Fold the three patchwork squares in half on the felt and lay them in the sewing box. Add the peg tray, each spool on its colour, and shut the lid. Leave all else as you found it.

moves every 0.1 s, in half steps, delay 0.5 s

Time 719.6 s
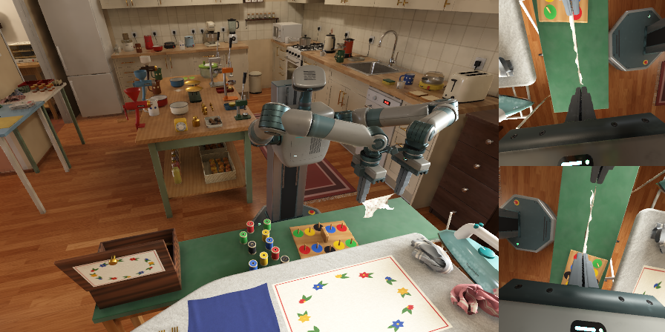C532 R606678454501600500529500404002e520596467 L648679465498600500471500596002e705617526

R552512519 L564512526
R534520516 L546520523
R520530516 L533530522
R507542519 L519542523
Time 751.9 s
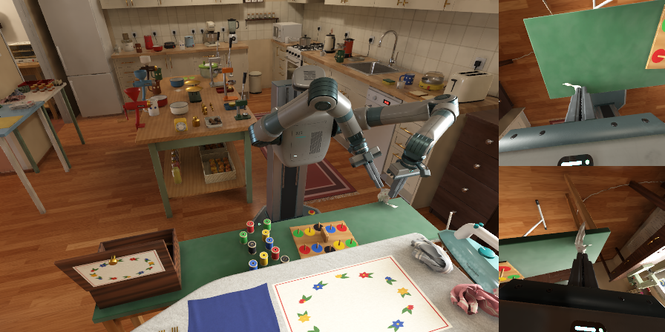C532 R644694494541574446591467524002e566585496 L649692476495599514403498475002e707615530

R533508510483460522500e518522495 L531510511504500500500
R530510510483462522500e516530485 L531512511504500500500
R527510509482462521500e516530485 L528514511506500501500
R524512508482464521500e514534481 L524514508
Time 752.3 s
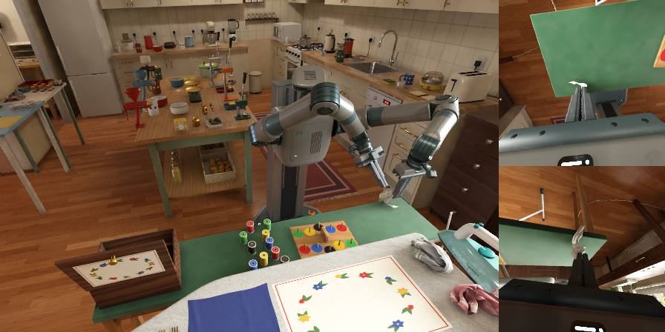C532 R650694495541575448588483545002e568588494 L654693478494598517403498474002e710616532

R521512508482464521500e513536480 L523516509503500501500
R520514509484464520500e514534484 L523516509503500501500
R520518509484464520500e513536483 L520520509503500501500
R519520507481462519500e514540481 L519522507503500501500
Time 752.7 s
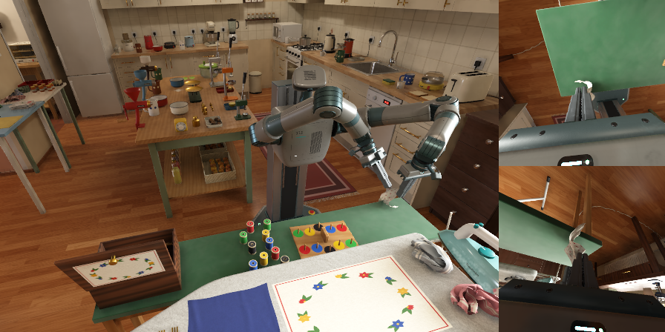C532 R655696497543575450576499564002e570592493 L659694479493598520403498474002e712618535

R520522506481462519500e515538486 L519524507503500501500
R519522507483464518500e514538484 L519524507503500501500
R516522506485468517500e512542481 L516524506503500501500
R513520506485472514500e511536484 L513520506
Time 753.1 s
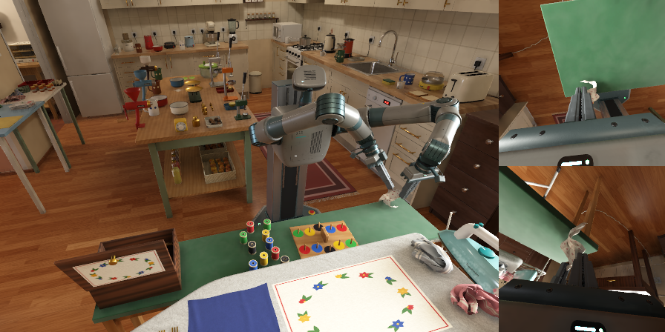C532 R659698498544576452561514578002e573597490 L664697481492597522403498474002e714620536

R509516504489478512500e508532486 L508516505
R505510504493484507500e503526486 L505510504
R502504503e502520489 L502506503
R499500503498496501500e500512493
